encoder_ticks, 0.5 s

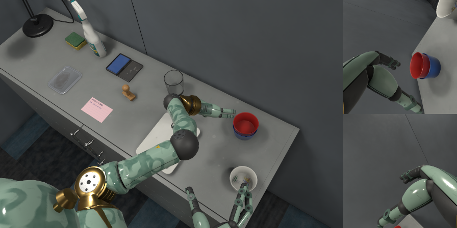R joints 145 28 81 131 43 51 4, 339 91 492, 21 96 -19, 98 -19 11, 81, tips 13 -10 103, 18 89 104, 3 90 105. L joints 96 9 -64 93 140 -81 -152, 435 440 148, 37 35 -86, -88 44 -20, 81, tips 13 11 103, 18 -86 105, 3 -89 105. Torso joints 772. Camera 299 -46 1016, -2 52 -86, 98 -16 -12
3697,2366,2965,3538,2540,2628,2089,81,13,-10,103,18,89,104,3,90,105,3143,2147,1323,3110,3646,1125,323,81,13,11,103,18,-86,105,3,-89,105,772

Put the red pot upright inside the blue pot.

3697,2368,2964,3539,2540,2628,2089,81,13,-10,103,18,89,104,3,90,105,3145,2150,1320,3120,3642,1115,319,81,13,11,103,18,-89,104,3,-89,105,772
